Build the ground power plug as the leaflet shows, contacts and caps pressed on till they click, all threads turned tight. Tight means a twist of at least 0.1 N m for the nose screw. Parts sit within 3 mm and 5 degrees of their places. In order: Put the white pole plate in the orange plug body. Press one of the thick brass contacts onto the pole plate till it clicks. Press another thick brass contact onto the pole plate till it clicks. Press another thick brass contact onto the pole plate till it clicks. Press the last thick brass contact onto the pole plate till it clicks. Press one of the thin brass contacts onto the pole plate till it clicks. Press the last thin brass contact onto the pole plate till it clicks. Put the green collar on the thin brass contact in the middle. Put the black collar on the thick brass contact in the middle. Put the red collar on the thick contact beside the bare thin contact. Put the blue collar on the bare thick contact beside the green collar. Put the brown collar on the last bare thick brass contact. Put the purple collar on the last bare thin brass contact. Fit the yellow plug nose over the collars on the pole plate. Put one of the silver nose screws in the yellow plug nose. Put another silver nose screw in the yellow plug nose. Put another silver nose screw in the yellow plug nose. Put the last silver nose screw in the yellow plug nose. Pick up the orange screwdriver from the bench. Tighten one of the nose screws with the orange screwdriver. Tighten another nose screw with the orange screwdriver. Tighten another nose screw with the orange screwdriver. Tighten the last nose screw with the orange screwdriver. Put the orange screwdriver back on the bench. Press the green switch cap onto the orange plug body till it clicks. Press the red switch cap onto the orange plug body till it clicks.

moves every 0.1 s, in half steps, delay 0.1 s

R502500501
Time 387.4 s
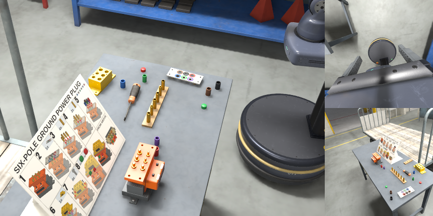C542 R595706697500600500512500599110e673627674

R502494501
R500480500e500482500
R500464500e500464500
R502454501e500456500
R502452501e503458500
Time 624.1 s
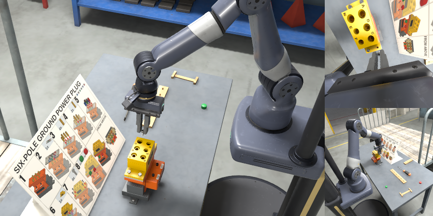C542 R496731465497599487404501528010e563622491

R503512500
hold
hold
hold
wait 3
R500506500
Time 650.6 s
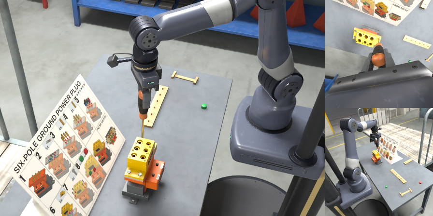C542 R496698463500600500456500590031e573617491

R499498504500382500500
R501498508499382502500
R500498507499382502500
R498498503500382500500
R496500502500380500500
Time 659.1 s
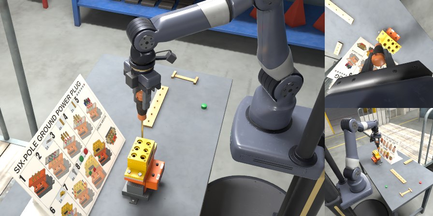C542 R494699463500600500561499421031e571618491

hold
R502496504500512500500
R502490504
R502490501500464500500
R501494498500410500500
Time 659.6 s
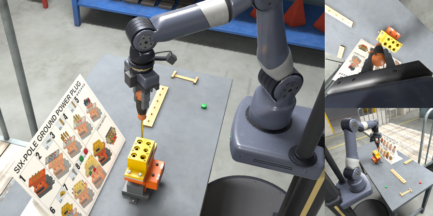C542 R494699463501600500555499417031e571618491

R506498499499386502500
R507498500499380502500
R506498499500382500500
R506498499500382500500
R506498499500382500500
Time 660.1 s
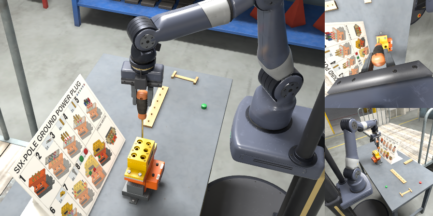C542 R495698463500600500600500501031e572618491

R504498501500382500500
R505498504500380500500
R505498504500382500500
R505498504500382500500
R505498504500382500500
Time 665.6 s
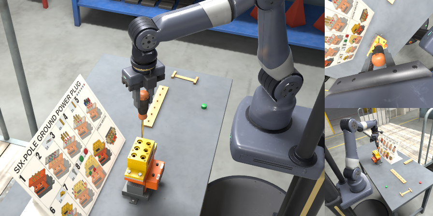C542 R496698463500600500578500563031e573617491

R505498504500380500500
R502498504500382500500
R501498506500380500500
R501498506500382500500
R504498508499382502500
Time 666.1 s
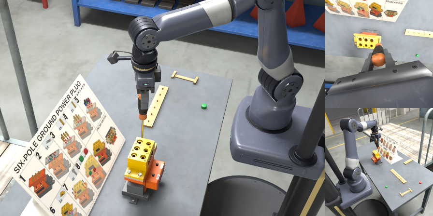C542 R496698463501600500476500597031e573617491

R502498507499382502500
R499498504500382500500
R499498502502380501500
R499498504499380502500
R499498502500380500500
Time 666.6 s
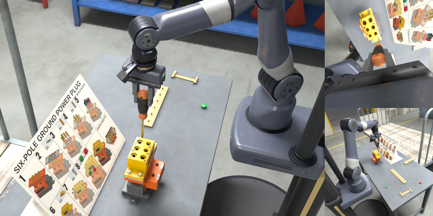C542 R496698464501600500402500522031e573617491

R496498502500382500500
R497500500500388500500
R502506504499420502500
R503512502499466502500
R502508501500534500500
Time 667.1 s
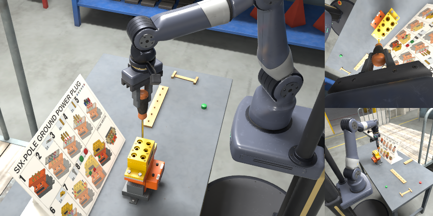C542 R495699464500600500429500430031e572618491

R503504500501590498500
R507504500500616500500
R505504504498620499500
R504504501498620499500
R504504501498622499500
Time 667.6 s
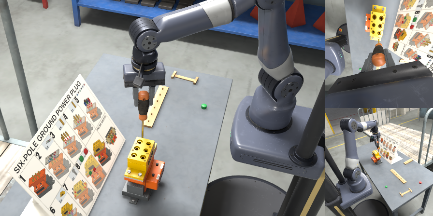C542 R496700464500600500400500495031e573617491

R504504498500622500500
R505504496500622500500
R502504497500622500500
R500502500498620499500
R498502499498620499500
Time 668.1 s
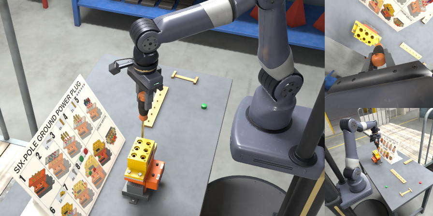C542 R496700463500600500453500588031e573617491

R500504497500620500500
R498504499500620500500
R498504499500620500500
R497504500500622500500
R497502500500622500500
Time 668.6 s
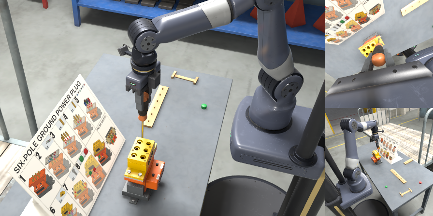C542 R496700463501600500558500582031e572618491

R498502503500622500500
R500504500502622501500
R499504502502622501500
R499504504500622500500
R499504504500622500500
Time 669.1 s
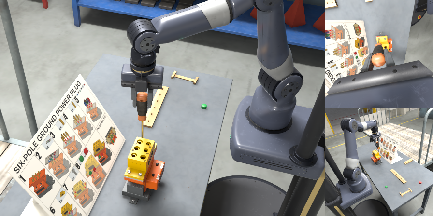C542 R495700462500600500598500483031e572618490

R501504506500612500500
R502504504500570500500
R502502504500528500500
hold
hold
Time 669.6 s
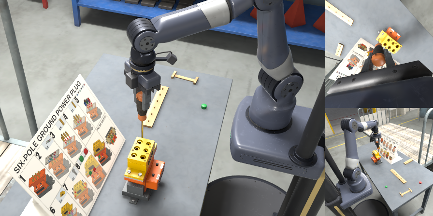C542 R495700463500600500559500419031e572618491

R503496502500510500500
R503490502
R502490501500468500500
R502494501500418500500
R503498500500394500500
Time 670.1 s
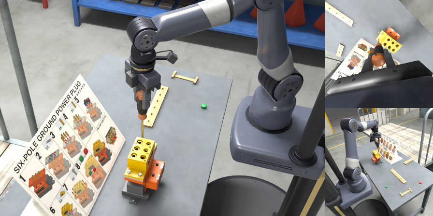C542 R495699463500600500564500423031e572618491

R504498498500388500500
R504498498500388500500
R503498500500390500500
R504498501500388500500
R506498502500388500500
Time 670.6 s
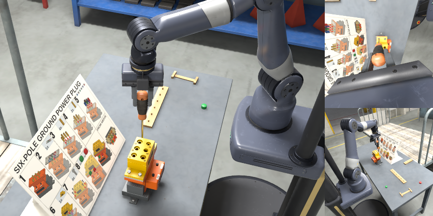C542 R495699463500600500599500515031e572618491

R506498502500390500500
R506498502500388500500
R505498504500388500500
R504498505500388500500
R504498505500390500500
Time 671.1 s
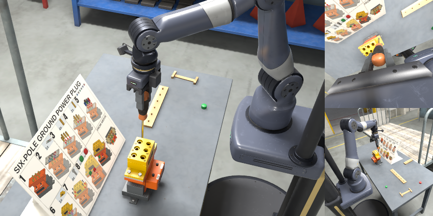C542 R496699463500600500536500593031e573617491

R504498505500388500500
R502498504500388500500
R501500506500394500500
R501506506500426500500
R500510503500466500500
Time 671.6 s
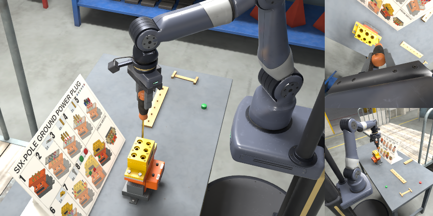C542 R496699463500600500446500584031e573617491

R500508500500526500500
R502504501498574499500
R503502502497596500500
R506502499499602502500
R501502498500602500500
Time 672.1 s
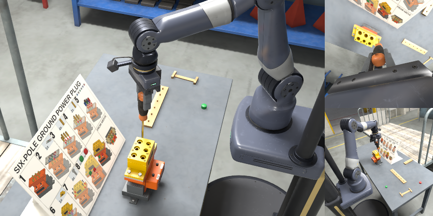C542 R496700464501600500455500589031e573617491

R498502496501602498500
R500502497500600500500
R498502499500600500500
R502502501499602502500
R497502500500596500500
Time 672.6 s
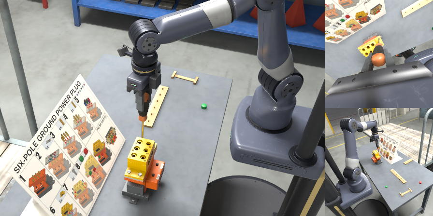C542 R496700463500600500553499585031e572618490

R500502500500560500500
R500502500500526500500
hold
hold
R503500502499498502500
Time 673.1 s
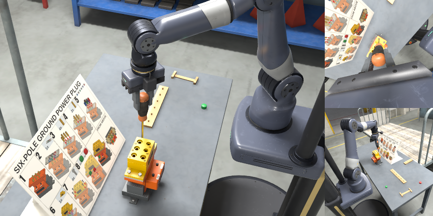C542 R496700462500600501584499553031e572618490

R502498507497492500500
R499486504498492499500
R502476501500490500500
R506482499502470501500
R507490500500442500500
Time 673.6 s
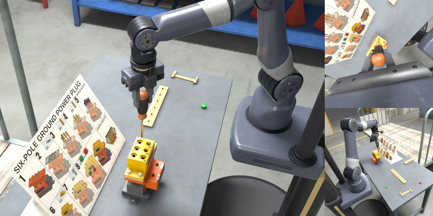C542 R495698463500600500581500559031e573617491

R509494502500416500500
R509494502500398500500
R512496501500392500500
R512498501500390500500
R512496501500390500500
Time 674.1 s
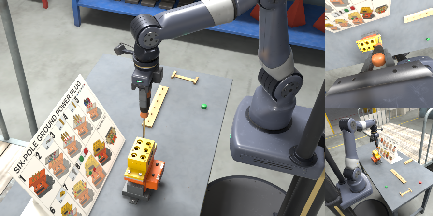C542 R497696462500600500515500599031e574617491

R512496501500388500500
R512496501500388500500
R510496500500388500500
R512496501500388500500
R512496501500388500500
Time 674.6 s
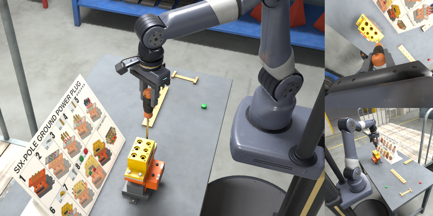C542 R500695462500600500421500562031e577616492

R510496503500390500500
R509496502500390500500
R510496500500388500500
R510496500500388500500
R506500505497390500500
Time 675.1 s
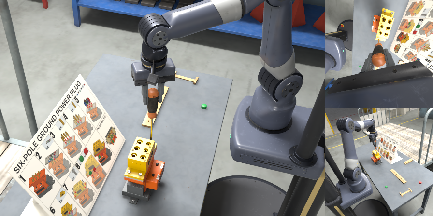C542 R502695462500600500407501462031e579615492

R502504504497390500500
R500504500500400500500
R501502498502416501500
R500502500500440500500
R500500500500464500500
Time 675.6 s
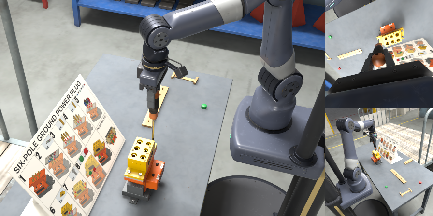C542 R503696462500600500477500403031e579615492

R500500500500482500500
hold
hold
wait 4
R500504503
R502510504
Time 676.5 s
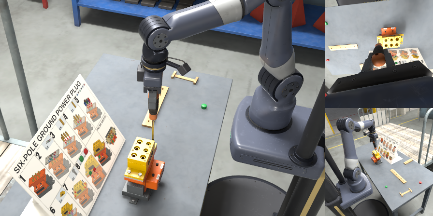C542 R503696461501600500494500400031e579615492

R502512504
R500510503
R500506503
R502504504500500500500
hold
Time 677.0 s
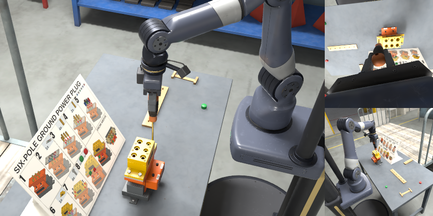C542 R503699462500600500494500400031e578615492

hold
R504504505500548500500
R505504506500594500500
R502502504501612498500
R503502502501614498500
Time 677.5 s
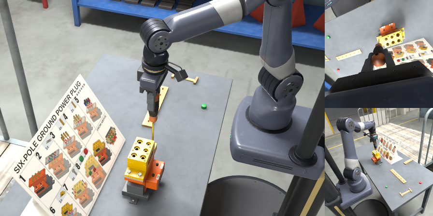C542 R503699462500600499470499405031e579615492

R503502502501614498500
R508502503500614500500
R506502502500614500500
R507502500500614500500
R504502498501612498500
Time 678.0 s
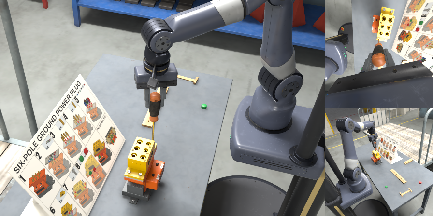C542 R504699462500600500402500480031e579615492

R502502501500614497500
R502502501498614499500
R504502498500614500500
R503502500500614500500
R501502498500614500500
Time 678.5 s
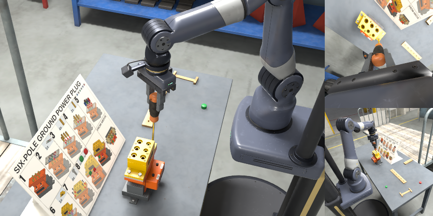C542 R504699462500600500435501576031e579615492

R501502498500612500500
R501502498500614500500
R498502499500614500500
R498502499500614500500
R497502500500614500500
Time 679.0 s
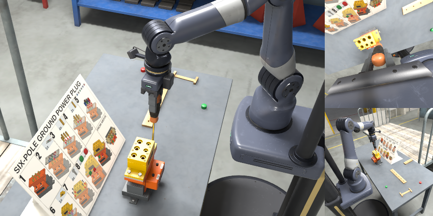C542 R504699461500600500545500589031e579615492

R499502502500614500500
R498502503500614500500
R498502503500614500500
R496502502501612498500
R496502505501614498500
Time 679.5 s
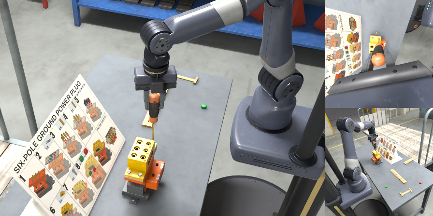C542 R503699460500600499600500504031e578615492

R500502507500614500500
R500502507500606500500
R501502506500566500500
hold
R503502502502504501500
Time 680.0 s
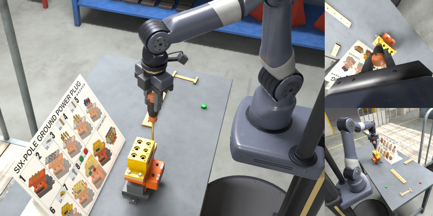C542 R503699461500600499564499423031e578615492

hold
hold
R499496502501510498500
R499490502
R502490504500462500500
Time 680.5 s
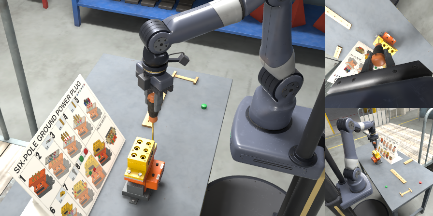C542 R503699461500600499560499420031e578615492

R506494502499408502500
R502496497500386500500
R502498497500384500500
R504500498500382500500
R508498503499382502500
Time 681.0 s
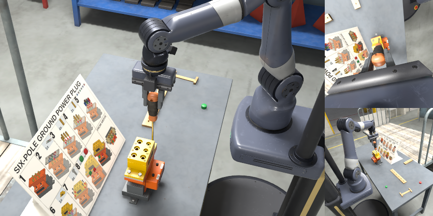C542 R503698461501600500596499472031e578615491

R508498503499382502500
R506498502500382500500
R505498504500380500500
R504498505500380500500
R504498505500380500500
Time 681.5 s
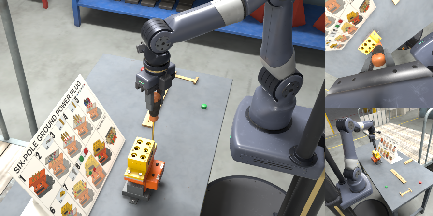C542 R504698460500600500567500574031e579615492

R502498504500380500500
R502498504500382500500
R501498506500382500500
R501500506500382500500
R502500507499382502500
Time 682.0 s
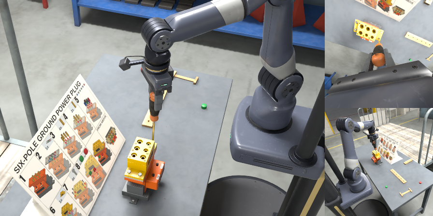C542 R504698461501600500462500593031e579615492

R501498506499380502500
R498498503500380500500
R499498502502382501500
R498498506499382502500
R499498504499382502500
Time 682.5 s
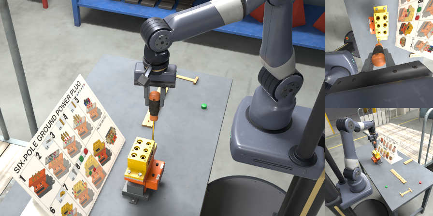C542 R504698462501600500400501506031e579615492

R497500500500388500500
R497506500500422500500
R499510502500466500500
R503508502500532500500
R505504504500590500500
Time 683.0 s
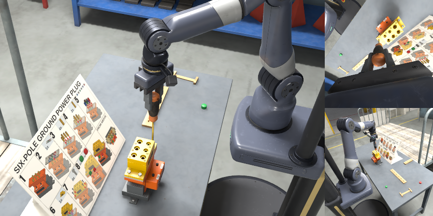C542 R503699462500600499434500425031e578615492

R508502503500616500500
R506502502500620500500
R504502498501622498500
R504502498501622498500
R506502499500620500500
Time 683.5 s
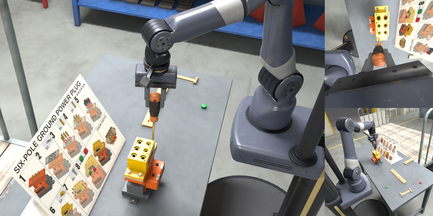C542 R504699462500600500401500513031e579615492

R504502498500620500500
R502502501498620499500
R500502500498620499500
R501502498500622500500
R501502498500622500500
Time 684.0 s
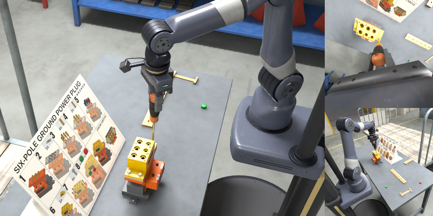C542 R504699461501600499469501595031e579615492

R498502499500620500500
R498502499500620500500
R499502502500620500500
R499502502500620500500
R494502501501622498500
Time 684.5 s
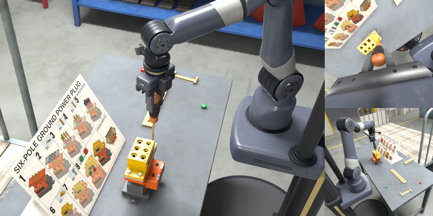C542 R504699461500600499572500569031e579615492

R496502502501622498500
R500502503502620501500
R499502504502620501500
R500502507500620500500
R501502506500612500500
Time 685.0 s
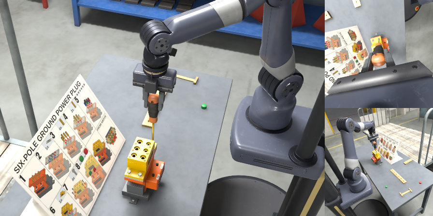C542 R503699460500600500597500475031e578615492

R499502504501570498500
R499502504501526498500
R500502503
hold
R503502502502502501500
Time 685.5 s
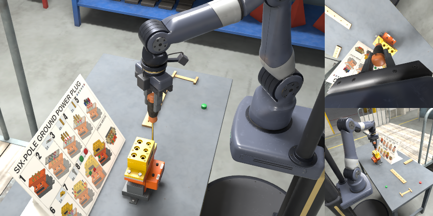C542 R503699461500600499562499422031e578616492

R503496502502510501500
R503490502
R502490504500462500500
R503494500500410500500
R504498498500386500500
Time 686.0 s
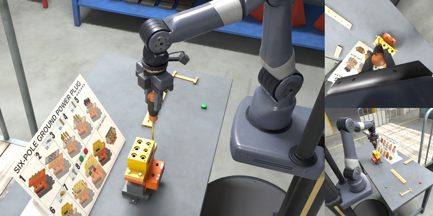C542 R503698461500600500562500421031e578615492

R504498498500382500500
R503498500500382500500
R504498501500382500500
R506498502500382500500
R506498502500382500500
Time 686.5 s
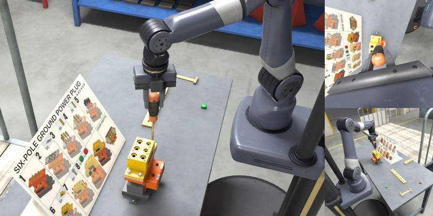C542 R503698460500600500596500527031e579615492

R504498501500382500500
R505498504500380500500
R504498505500382500500
R504498505500382500500
R504500505500382500500
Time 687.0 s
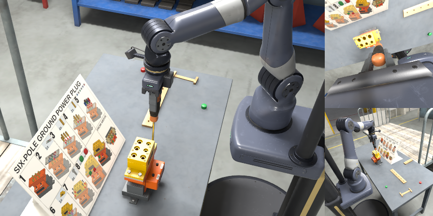C542 R504698461500600500528500596031e579615492

R501500506500382500500
R501498506500382500500
R501498506500380500500
R499498504500380500500
R498498503500382500500
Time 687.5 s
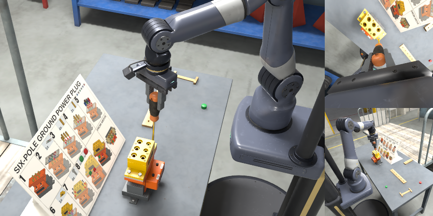C542 R504698462500600500419500558031e580615492

R500498507499380502500
R501498506499380502500
R496498502500380500500
R494500501500388500500
R497506500500422500500
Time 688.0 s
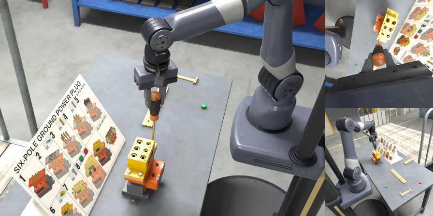C542 R504698462500600500412500452031e579615492

R502510501
R503508502500534500500
R505504504500590500500
R506504502500614500500
R506504502500620500500
